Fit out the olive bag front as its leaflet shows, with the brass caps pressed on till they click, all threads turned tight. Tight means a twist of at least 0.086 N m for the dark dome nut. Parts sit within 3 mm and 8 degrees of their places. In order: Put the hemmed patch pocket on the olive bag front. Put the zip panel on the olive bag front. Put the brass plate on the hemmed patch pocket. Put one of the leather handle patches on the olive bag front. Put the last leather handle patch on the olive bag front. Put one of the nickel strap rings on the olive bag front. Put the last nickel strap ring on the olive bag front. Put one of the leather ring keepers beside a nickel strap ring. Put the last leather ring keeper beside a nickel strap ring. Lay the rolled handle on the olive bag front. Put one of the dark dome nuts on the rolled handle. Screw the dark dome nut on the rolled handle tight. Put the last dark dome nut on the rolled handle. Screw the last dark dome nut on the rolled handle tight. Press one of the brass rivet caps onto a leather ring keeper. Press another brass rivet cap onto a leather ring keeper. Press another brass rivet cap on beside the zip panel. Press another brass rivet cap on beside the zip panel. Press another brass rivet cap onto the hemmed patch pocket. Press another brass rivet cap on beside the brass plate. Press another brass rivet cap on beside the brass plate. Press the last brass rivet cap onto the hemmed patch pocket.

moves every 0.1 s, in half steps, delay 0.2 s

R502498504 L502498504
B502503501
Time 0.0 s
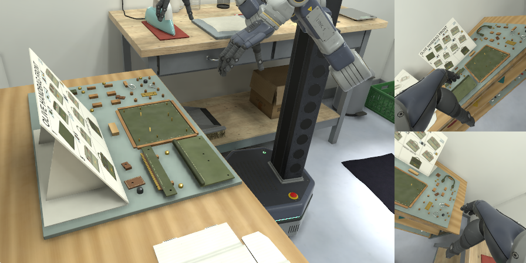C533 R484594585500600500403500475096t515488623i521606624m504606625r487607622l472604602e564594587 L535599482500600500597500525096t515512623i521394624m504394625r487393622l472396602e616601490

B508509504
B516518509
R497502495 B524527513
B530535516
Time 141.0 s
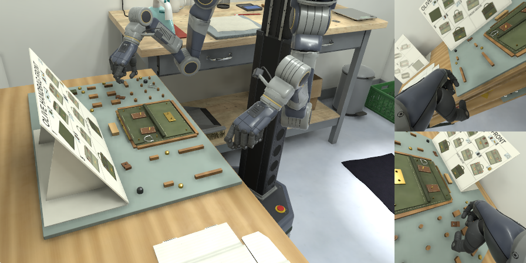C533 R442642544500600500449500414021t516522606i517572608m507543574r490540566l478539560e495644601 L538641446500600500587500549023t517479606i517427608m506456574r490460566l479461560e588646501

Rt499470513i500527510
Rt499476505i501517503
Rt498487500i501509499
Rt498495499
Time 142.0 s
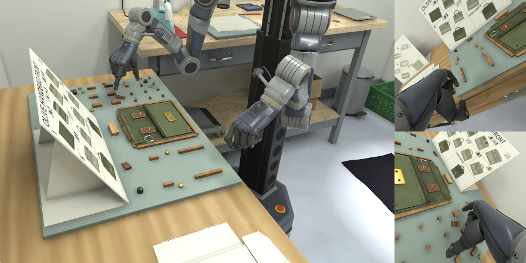C533 R442642544500600500449500414070t515489623i515605624m507543574r490540566l478539560e495644601 L538641446500600500587500549023t517479606i517427608m506456574r490460566l479461560e588646501

R550514556500468500500t500512500i500490500
R558516563500462500500t500513500i500488500
R558516563500460500500t500513500i500488500
R546514551501468497500t500511500i500488500
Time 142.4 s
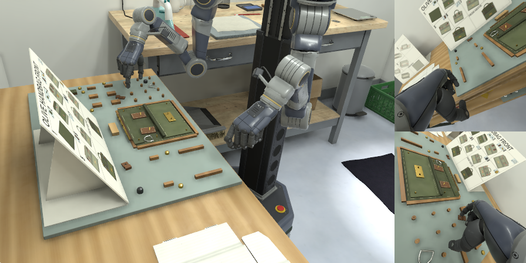C533 R449644552500600500463500407045t515505624i515586625m507543574r490540566l478539560e505646600 L538641446500600500587500549023t517479606i517427608m506456574r490460566l479461560e588646501

R530510537501480497500t500510500i500488500
R516504521502488499500t500509500i500488500
Rt500509500i500494500
Rt500510500i500494500
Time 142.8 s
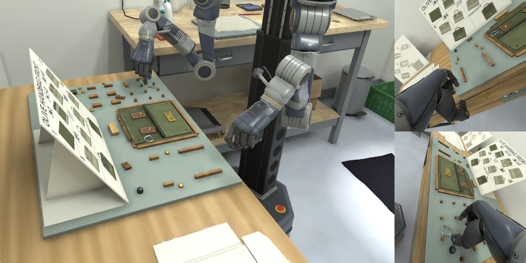C533 R458647562500600500485500401025t515518624i515572626m507543574r490540566l478539560e514647596 L538641446500600500587500549023t517479606i517427608m506456574r490460566l479461560e588646501

Rt500502499i500496499
Rt501509497i502486496m500500498r500500498l501501498
Rt500504500i500499500m499500500r501500500l501500500
R504504500t500509498i501492498m499500499r500500499l501500499
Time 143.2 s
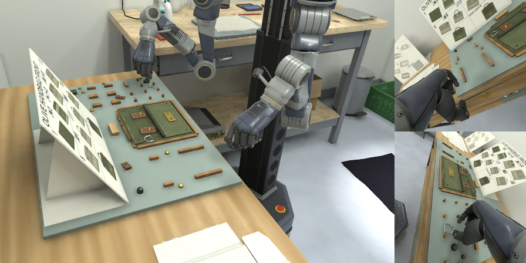C533 R459647564500600500488500401009t515529625i515563626m507543574r490540566l478539560e514647596 L538641446500600500587500549023t517479606i517427608m506456574r490460566l479461560e588646501

R506508499t501515495i502487494m500500498r500501498l500500498
R508512498500502500500t500498501i500503501m500500501r500500501l500500501
R511514495t500503500i500499500m500501500r500501500l500501500
R510518498500502500500t499494502i498510503m500500502r500500502l500500502
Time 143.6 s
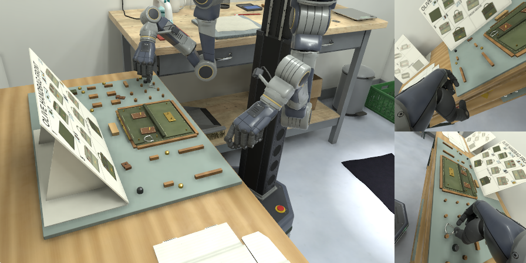C533 R460648564500600500488500401000t516538622i517551623m506543573r490540565l479539558e515647595 L538641446500600500587500549023t517479606i517427608m506456574r490460566l479461560e588646501

R506520499t500497501m500500501r500500501
R503516501
R503512501t500498501
R501508502
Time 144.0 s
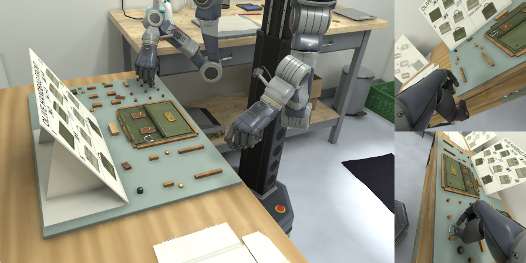C533 R461652563500600500487500401000t515535623i516558625m506543574r490541566l479539559e521647591 L538641446500600500587500549023t517479606i517427608m506456574r490460566l479461560e588646501

hold
hold
Rt500505500i501497500
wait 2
Rt499506499i500495500
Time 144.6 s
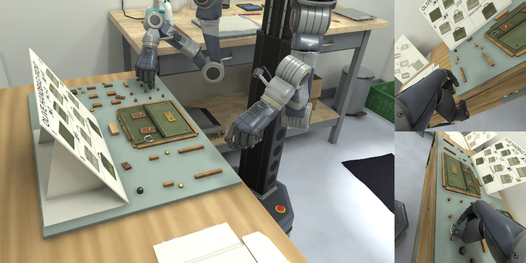C533 R462654563500600500487500401003t515534624i516560625m506543574r490540566l479539560e522647590 L538641446500600500587500549023t517479606i517427608m506456574r490460566l479461560e588646501

Rt500506499
Ri500496500
R500504500t500505500i501495500
Rt500501500i500498500
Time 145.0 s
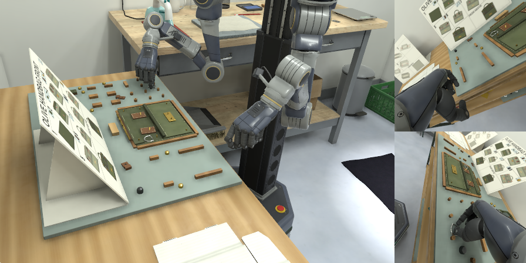C533 R462654563500600501487501401000t515537625i516556626m506543574r490540566l479539560e522647590 L538641446500600500587500549023t517479606i517427608m506456574r490460566l479461560e588646501

Rt500508497i501492497m500500498r500500498l500500499
Rm500500497r500500497l500500498
Rt500510498i501493498m500500497l501500497
Ri501493498m500500497r500500497
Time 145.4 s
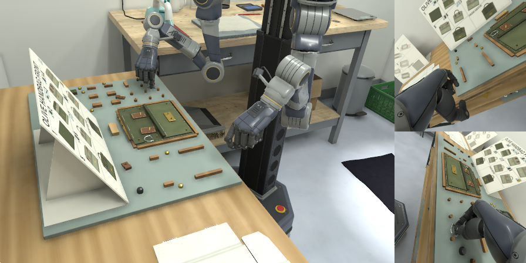C533 R462654563500600500487500401000t515541624i517550625m506543574r490540566l479539560e522647590 L538641446500600500587500549023t517479606i517427608m506456574r490460566l479461560e588646501

Rt501510498r500501498l500501498
R501504502t500503499i500501500m500500499r500500499l500501499
R506504499t501501499m500500502r500500502l500500501
R514504496t501510497i501492497m500500501r500500501l500500501
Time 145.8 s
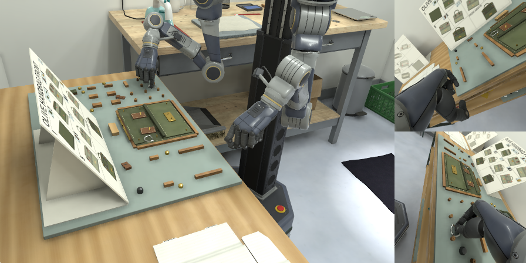C533 R462654563500600500487501401000t515542625i517550625m506543570r490541562l479539556e522647590 L538641446500600500587500549023t517479606i517427608m506456574r490460566l479461560e588646501

R520504495497500499500
R520504495m500500499r500500499l500500499
Rt505502500i500503501m500500501r499500500l501500500
R506504499r500500502l501500501
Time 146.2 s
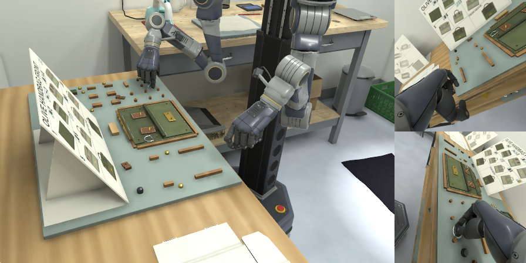C533 R464654562500600500487500401000t510541625i517548624m506543571r490541563l478540557e525646588 L538641446500600500587500549023t517479606i517427608m506456574r490460566l479461560e588646501

Rm500500503l500500502
Rr500500502
R501500502500500500500l500499502
Rm500500501r500500501
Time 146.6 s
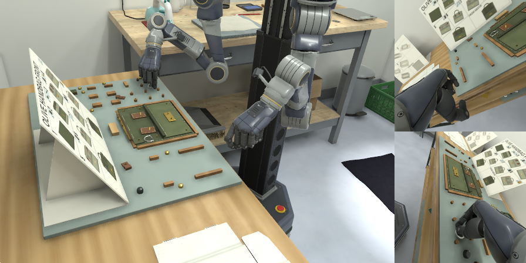C533 R465654562500600500486500401000t509541625i517550625m506543572r490541564l479540558e526646588 L538641446500600500587500549023t517479606i517427608m506456574r490460566l479461560e588646501

Rt506518495i502485494m500500499l501500500
Rt504512497i501491497m500500497r500500497l501500498
R501500502t503511497
Rm500500497l500500497
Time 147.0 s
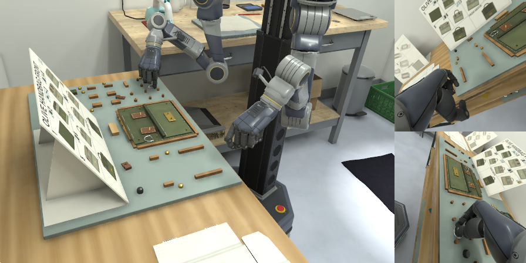C533 R465654562500600500486500401000t513542625i518549625m506543574r490541565l479539559e526646588 L538641446500600500587500549023t517479606i517427608m506456574r490460566l479461560e588646501

Rt504510497r500501498
Rt504501499i500503501r500500499l500501499
Rt504500499i500504501m500500501r500500501l500500501
Rt504499499i500505501m500500502r500500502
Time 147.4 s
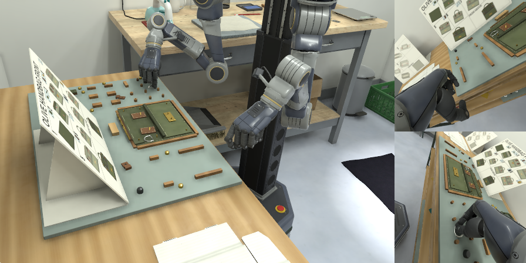C533 R465654562500600500486500401000t510542625i517548625m506543570r490541562l479539556e526646588 L538641446500600500587500549023t517479606i517427608m506456574r490460566l479461560e588646501

Rt503497500i499506501m500500503r500500502l500500502
Rt503495500i499509501m500500503r500500502l500500502
Ri499510501m500500503r500500502
Ri499510500
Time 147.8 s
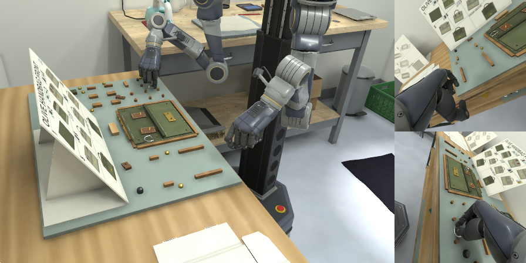C533 R465653562500600500486500401000t512538624i518550625m506543572r490541564l479539558e526646588 L538641446500600500587500549023t517479606i517427608m506456574r490460566l479461560e588646501

Rt501499500i499506500r500500501l500500501
Rt501500500i499504499
hold
hold
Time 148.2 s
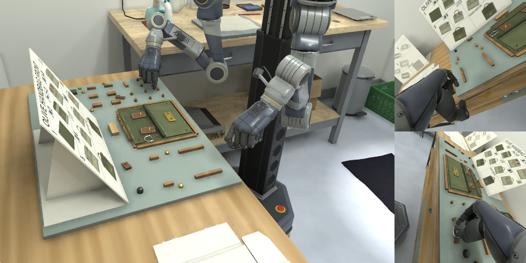C533 R465653562500600500486500401000t514535624i517557626m506543574r490541565l478539559e526646588 L538641446500600500587500549023t517479606i517427608m506456574r490460566l479461560e588646501

Rt501501500i500499500
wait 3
R503496501t500497500i499503500
R504492498
R502484499499502498500
R501478502500504496500
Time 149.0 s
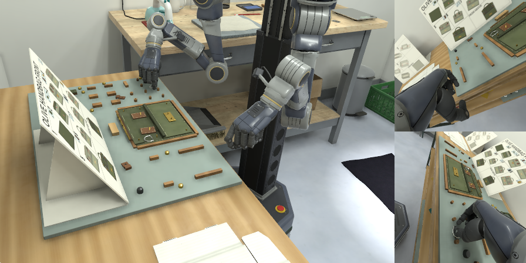C533 R465653562500600500486500401000t515536624i516558626m506543575r490541566l478539560e526646588 L538641446500600500587500549023t517479606i517427608m506456574r490460566l479461560e588646501

R500484504500504496500
R500492504498506496500
R500496504497508495500
R500496504499508494500
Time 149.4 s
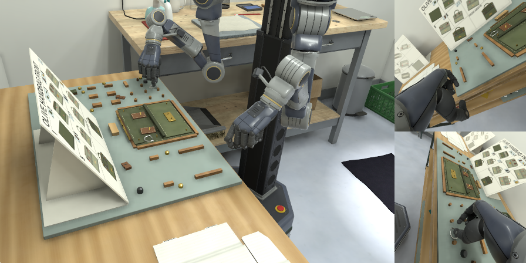C533 R465650562502600500484500401004t515533624i515560626m506543575r490541566l478539560e522647590 L538641446500600500587500549023t517479606i517427608m506456574r490460566l479461560e588646501

R498498505499508494500
R500498504497508495500
R500498504497508495500
R500496504500508496500
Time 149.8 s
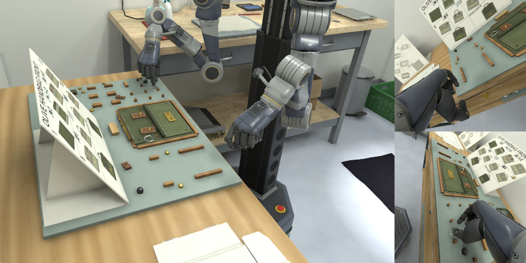C533 R465649563506600499478500402004t515533624i515560626m506543575r490541566l478539560e521647591 L538641446500600500587500549023t517479606i517427608m506456574r490460566l479461560e588646501

R498496505498510492500
R497498508495514489500
R496500511495516489500e499500507
R498500510495518489500e502500508
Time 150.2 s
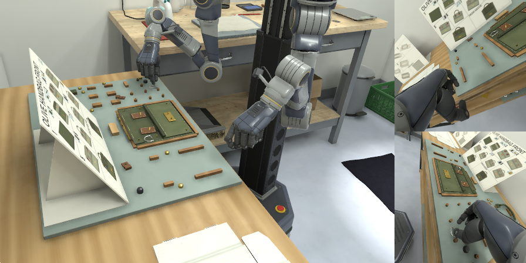C533 R465648563511599497472500404004t515533624i515560626m506543575r490541566l478539560e520647591 L538641446500600500587500549023t517479606i517427608m506456574r490460566l479461560e588646501

R497500508494518487500e499500507
R495500513492526484500
R491500519488538475500
R491500524485544472500e505500506
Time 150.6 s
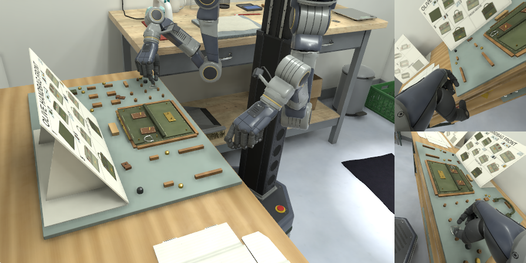C533 R464648564517598492463500407004t515533624i515560626m506543575r490541566l478539560e520647592 L538641446500600500587500549023t517479606i517427608m506456574r490460566l479461560e588646501

R493500519486534480500e509500509
R496500515489526485500e510498508
R500500509497512493500e506498504
hold
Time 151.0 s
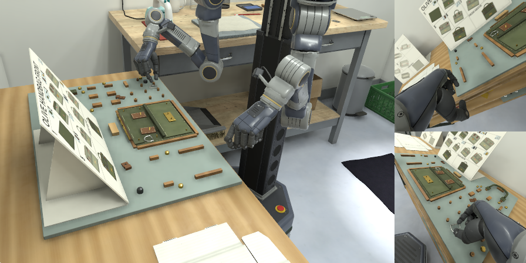C533 R463648567530593477440500420004t515533624i515560626m506543575r490541566l478539560e521647593 L538641446500600500587500549023t517479606i517427608m506456574r490460566l479461560e588646501

hold
hold
R503502501498494501500
R505506502498488501500
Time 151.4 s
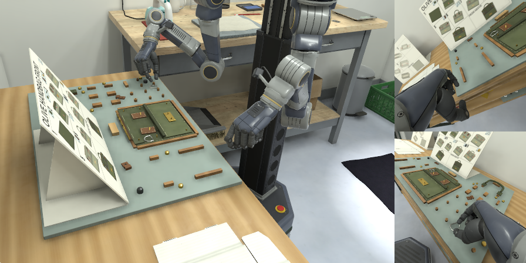C533 R463648568532591474435501424004t515533624i515560626m506543575r490541566l478539560e522647593 L538641446500600500587500549023t517479606i517427608m506456574r490460566l479461560e588646501

R505508502501486502500
R507510501501486502500e495500509
R507510501500486500500e499500518
R505510502500486500500e498500525
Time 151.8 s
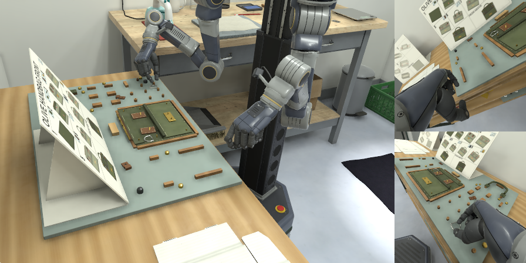C533 R463650568533591476441500419004t515533624i515560626m506543575r490541566l478539560e521647593 L538641446500600500587500549023t517479606i517427608m506456574r490460566l479461560e588646501

R503512503498488501500
R503514501
R503514501500498500500e516494539
R503510501e512494532
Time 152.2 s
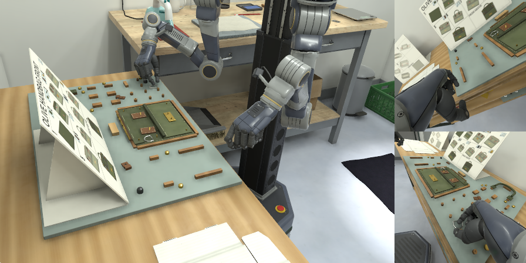C533 R464652568535591479449500414004t515533624i515560626m506543575r490541566l478539560e521647597 L538641446500600500587500549023t517479606i517427608m506456574r490460566l479461560e588646501

hold
hold
R500500500
R500494500e497500508
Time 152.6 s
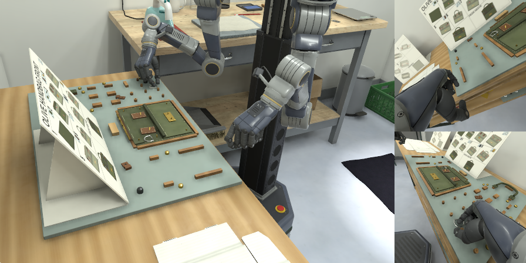C533 R465654569535591479450500413003t515534624i515560626m506543575r490541566l478539560e523646603 L538641446500600500587500549023t517479606i517427608m506456574r490460566l479461560e588645502

R500482500e492500517
R501474502e487498519
R503476501e489496523
R503482501e492496526
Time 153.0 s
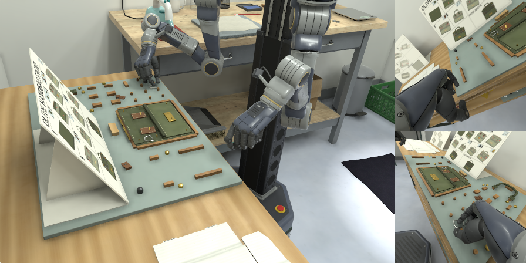C533 R464652568535591480450500413004t515533624i515560626m506543575r490541566l478539560e522646604 L538641446500600500587500549023t517479606i517427608m506456574r490460566l479461560e588646501

R501490502
hold
hold
hold
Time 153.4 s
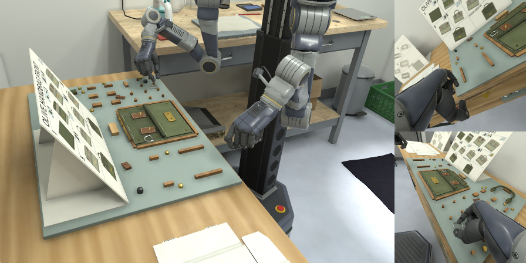C533 R465648568535591480450500413004t515533624i515560626m506543575r490541566l478539560e520645609 L538641446500600500587500549023t517479606i517427608m506456574r490460566l479461560e588646501

Rt500495501i499507501
Rt500482503i499522503
Rt500466501i499536500
Rt500462498i499537497
Rt500471496i501525495
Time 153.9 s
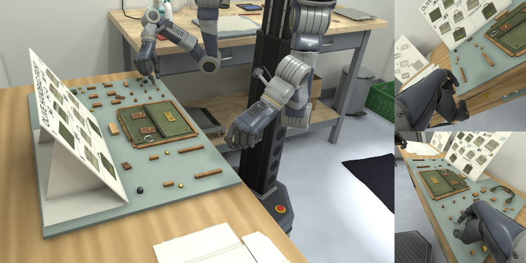C533 R465648568535591479450500413008t515531625i515563626m506544575r490541566l478539560e520645609 L538641446500600500587500549023t517479606i517427608m506456574r490460566l479461560e588646501

hold
hold
hold
hold
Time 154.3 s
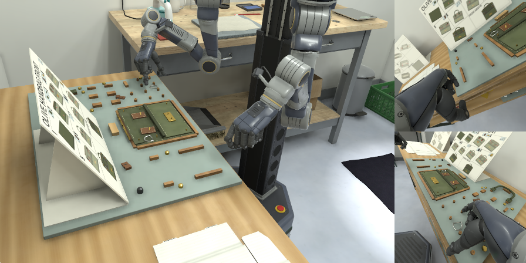C533 R465648568535591479450500413067t515491624i515603624m506543575r490541566l478539560e520645609 L538641446500600500587500549023t517479606i517427608m506456574r490460566l479461560e588646501

R503500501503508505500t500502501i500494502e515498500
R503500501508516512500t500510501i500483500e535492514
R503500501513526518500t500511501i499482497e554480545
R504500500516534521500t500513501i500487494
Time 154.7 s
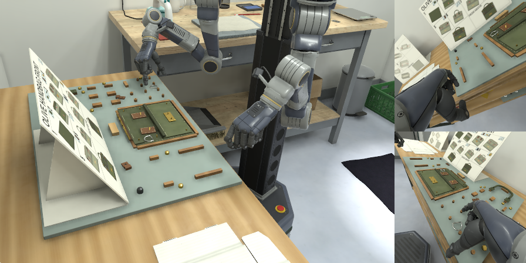C533 R464648568532593480446500416069t515489623i515603624m506543575r490541566l478539560e521645609 L538641446500600500587500549023t517479606i517427608m506456574r490460566l479461560e588646501

R508500498521538521500i501488483
R507502497524542522500i501489486
R506504495526542523500t500501497i501492490
R506502495526540519500t500504493
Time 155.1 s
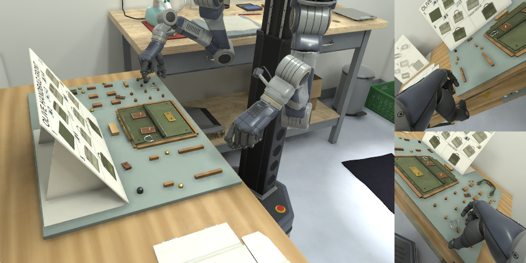C533 R465649568512599488426501433043t515504626i516580614m506543575r490541566l478539560e534639620 L538641446500600500587500549023t517479606i517427608m506456574r490460566l479461560e588646501

R503500497527538516500t500509486
R501502497529540515500t501511484
R498504496533542513500t501510489
R498506496534544511500t500503503i501495498m500500498r500500499l501500499
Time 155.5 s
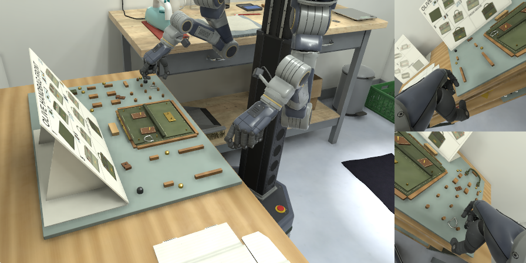C533 R465650568498600507409501459033t515511616i516575608m506543575r490541566l478539560e536635627 L538641446500600500587500549023t517479606i517427608m506456574r490460566l479461560e588646501

R500506496535544508500t500501499i500500499m500500499r500500501l501500500
R500508496532538503500t500502498i501497499r500499500
R501508497522528501500t500510493i501493498m500500498r500500498l500500498
R501508502513516500500t500500497i499502501m500500501r499500500l500500501
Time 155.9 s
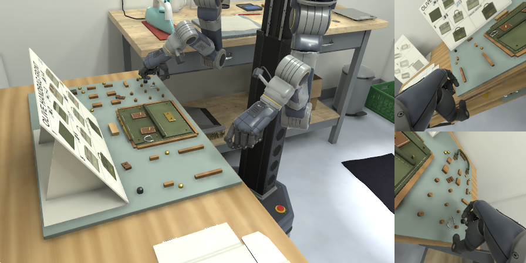C533 R464651568496595532401499490027t516517611i517573606m506543573r490541566l479539559e523643615 L538641446500600500587500549023t517479606i517427608m506456574r490460566l479461560e588646501

R501504502506506499500t500499498r500500501l500500501
Rt500496500i499506502
R501500502
hold
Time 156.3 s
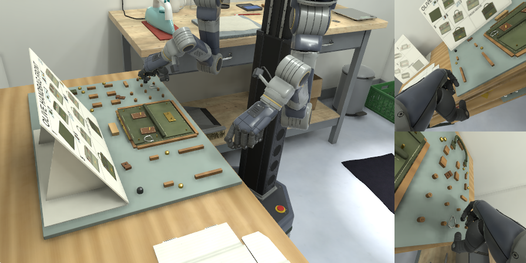C533 R465652567500591541400499501025t516519606i516574607m506543574r490540566l479539560e519646606 L538641446500600500587500549023t517479606i517427608m506456574r490460566l479461560e588646501

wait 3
R501500502e509500496
Re515500493
hold
Re513500494
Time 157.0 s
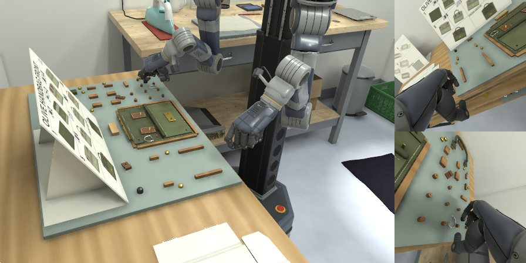C533 R465652568500591541400500500026t516519607i516575608m506543574r490540566l479539560e520646606 L538641446500600500587500549023t517479606i517427608m506456574r490460566l479461560e588646501

hold
Re514500491
hold
Re515498491
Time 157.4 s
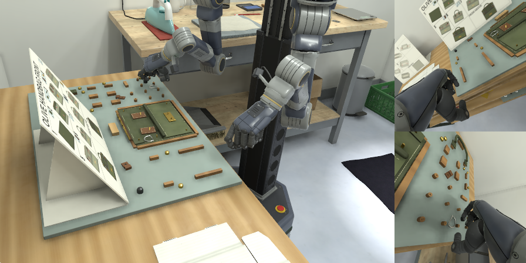C533 R465652568500591541400500501026t516519607i516575608m506543574r490540566l479539560e523646605 L538641446500600500587500549023t517479606i517427608m506456574r490460566l479461560e588646501

hold
Re517498490
R501500502e521498488
Re521498488
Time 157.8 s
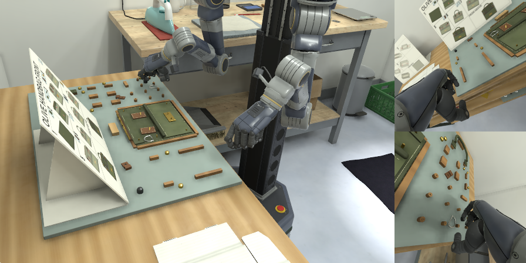C533 R465652568500591541400500501026t516519607i516575608m506543574r490540566l479539560e526646603 L538641446500600500587500549023t517479606i517427608m506456574r490460566l479461560e588646501

Re520498486
Re522496485
Re526494484
Re530492479
